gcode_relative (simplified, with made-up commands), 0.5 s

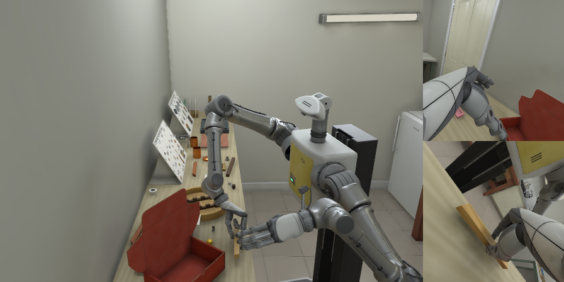R 430 100 44, 13 48 -87, -97 26 0, 5, tips 16 35 134, 17 66 135, 7 47 73, -11 44 64. L 479 434 309, 70 -51 -50, -69 -67 -28, 104, tips 9 10 133, 25 -112 135, 6 -113 135, -11 -113 131. Base. Camera 752 1268 948, -18 -91 -37, -98 20 -2

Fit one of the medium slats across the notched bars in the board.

T1 G91 G1 X0.4 Y-1.8 Z12.0 A0.4 B0.0 C-1.0 S0.0
T1 M100 (index) 0.0 -0.9 -0.9
T1 M100 (middle) 0.2 1.2 -3.6
T1 M100 (ring) 0.0 1.1 -2.9
T2 G91 G1 X0.3 Y0.1 Z-0.2
